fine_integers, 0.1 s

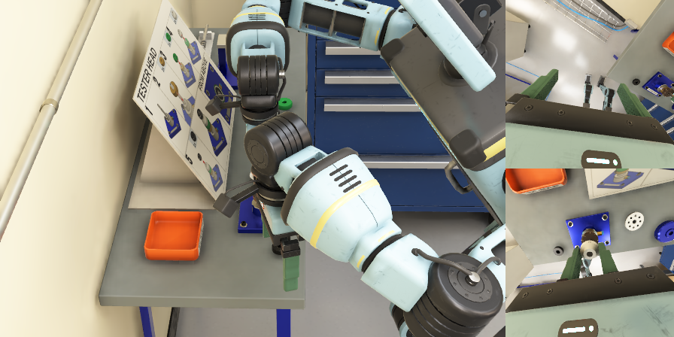R 454 -145 114, 0 0 -100, -24 -97 0, 32. L 507 190 211, 0 0 -100, 0 -100 0, 110. Base. Camera 743 1085 1091, -17 -77 -61, -97 24 -3
45365,-14477,11430,-31159,3853,-11,3200,50749,18979,21107,31415,10,-2,11000,0,0,0

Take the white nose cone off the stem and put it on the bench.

45847,-13805,14830,-31182,3822,22,0,50753,18994,21106,31413,11,-1,11000,6,-2,0
